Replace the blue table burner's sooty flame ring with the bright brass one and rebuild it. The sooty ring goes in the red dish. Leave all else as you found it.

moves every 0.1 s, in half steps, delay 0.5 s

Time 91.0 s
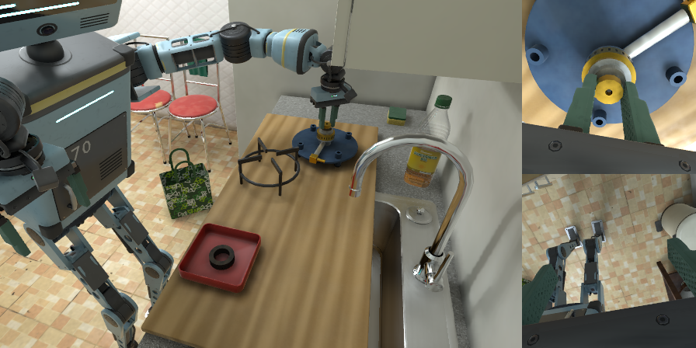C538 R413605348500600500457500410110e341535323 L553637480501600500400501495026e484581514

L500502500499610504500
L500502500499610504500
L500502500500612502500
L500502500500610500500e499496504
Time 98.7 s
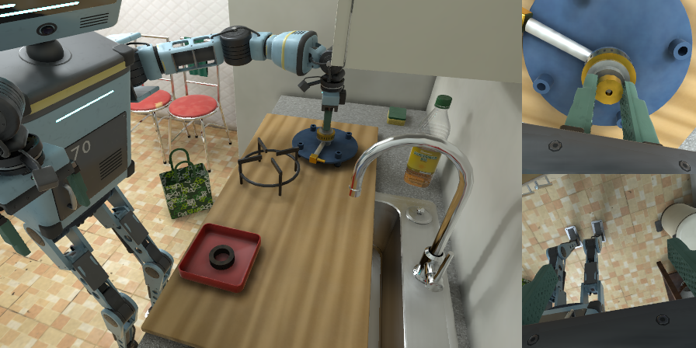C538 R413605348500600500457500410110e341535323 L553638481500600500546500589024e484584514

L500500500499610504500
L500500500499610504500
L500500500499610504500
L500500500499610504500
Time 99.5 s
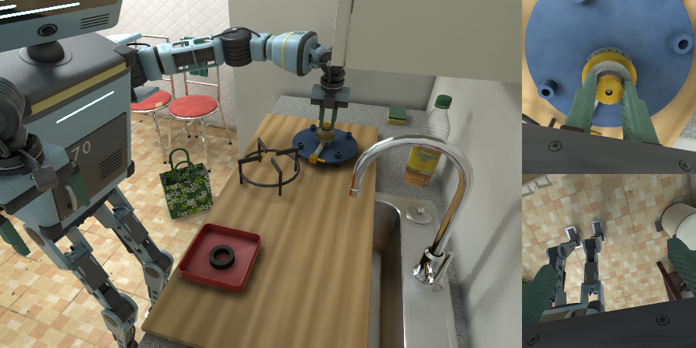C538 R413604348500600500457500410110e341536323 L553638481501600500589499454024e484585515

L500500500501594504513
L500500500500558502500
L500502500500520502500
L498502500500504500500
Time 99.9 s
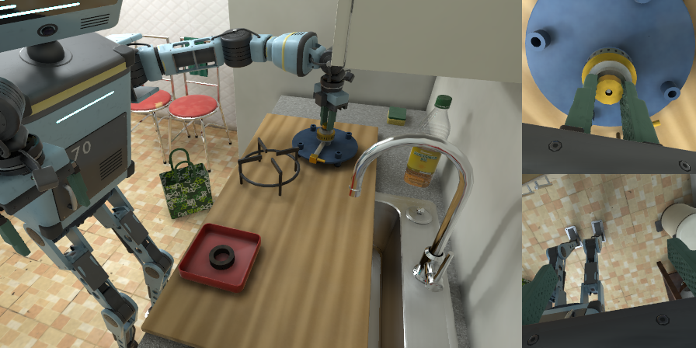C538 R413605348500600500457500410110e341536323 L554638480501600500525500403024e484585515

hold
hold
hold
L500500500500458500500e501492496
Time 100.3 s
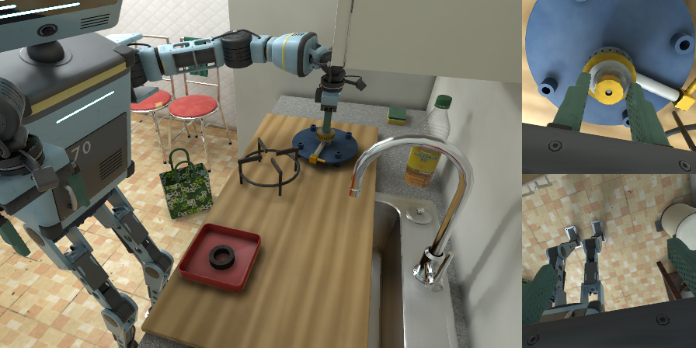C538 R413605348500600500457500410110e341536323 L554638481500600500470500404037e484586514

L500500500500414500500
L500498500502396498500
L500500500502394498500
L500500500500390498500
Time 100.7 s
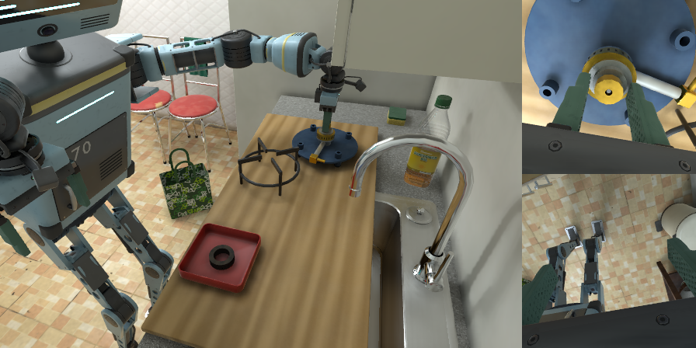C538 R413605348500600500457500410110e341536323 L553638480500600500470500405037e484586515

L500500500500388498500
L500500500502390500500
L500500500502392500500
L500500500502390498500e500492500
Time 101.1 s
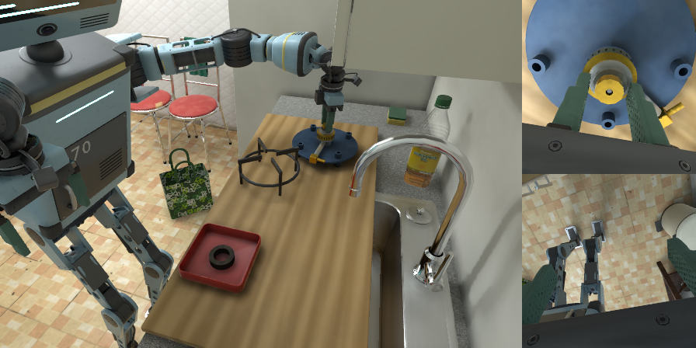C538 R413605348500600500457500410110e341536323 L553638480500600500540500408037e484585515

L500500500502390498500
L500500500502390498500
L500500500500390498500
L500500500500388498500
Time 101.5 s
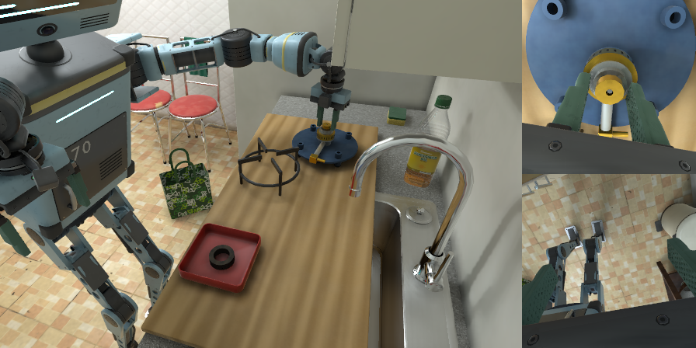C538 R413605348500600500457500410110e341535323 L553638481500600500595501468037e484585514

L500500500502388498500
L500500500502390498500
L500498500502392498500
L500498500502390498500e499490496
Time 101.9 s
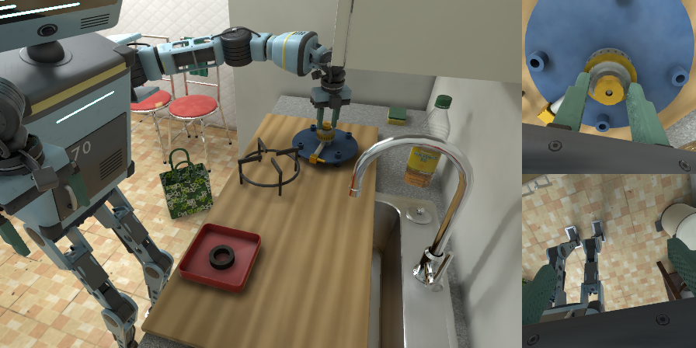C538 R413605348500600500457500410110e341536323 L553638481500600500592500539037e484584514

L500500500502390498500
L500500500500388498500
L500504500500388500500
L502500500502390500500
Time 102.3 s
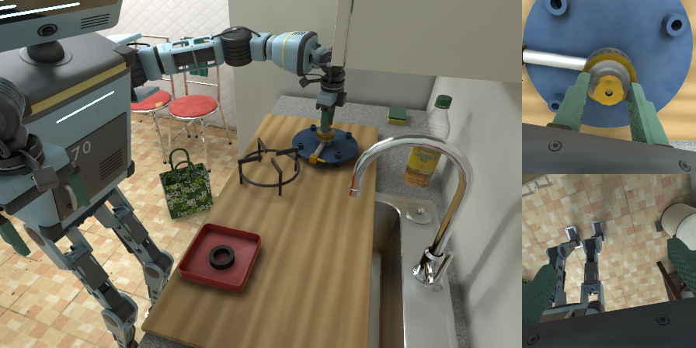C538 R413605348500600500457500410110e341536323 L553638481500600500523500597037e484584515

L500500500502390498500
L500500500502392498500
L500500500502390498500
L500500498502388498500e500490498
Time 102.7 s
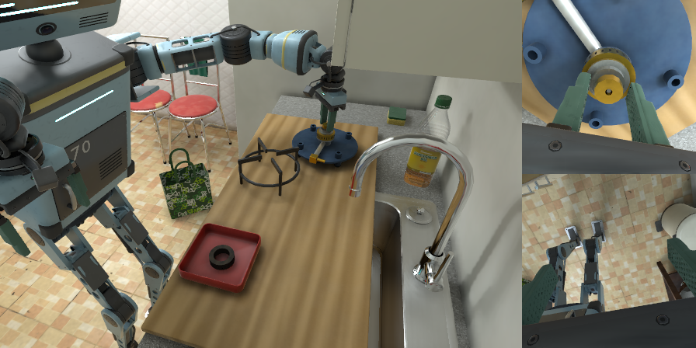C538 R413605348500600500457500410110e341535323 L553638481500600500451500587037e484583514

L500500500500390498500
L500498500500398498500
L500498500500410500463
L500500500500442500500
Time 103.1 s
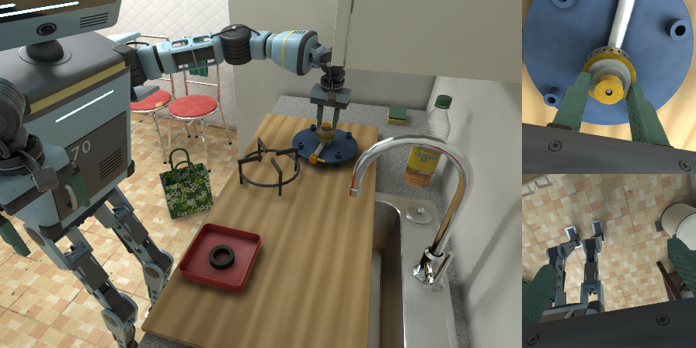C538 R413605348500600500457500410110e341535323 L553638481500600500401500513037e484582514

L500502500500476500500
L500500500500494500500
hold
hold
